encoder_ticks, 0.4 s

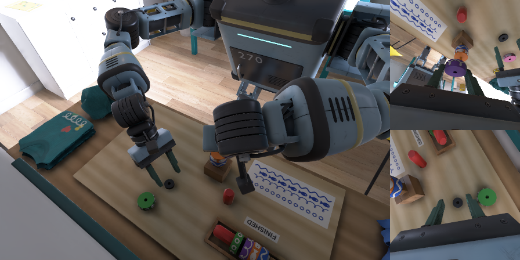R joints 126 27 -107 80 -67 51 -31, 616 -60 874, 12 48 -87, 97 -25 -1, 51. L joints 133 19 -97 68 132 -98 80, 523 72 999, -45 -25 -86, 49 -87 0, 48. Torso joints 363. Base. Camera 818 192 1416, -53 -39 -75, -55 84 -4
3485,2353,832,2959,1289,2626,1699,51,3559,2264,943,2818,3554,932,2963,48,363,0,0,2048

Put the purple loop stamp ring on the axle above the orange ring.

3486,2354,832,2960,1289,2626,1699,51,3559,2260,946,2830,3555,941,2977,38,363,0,0,2048
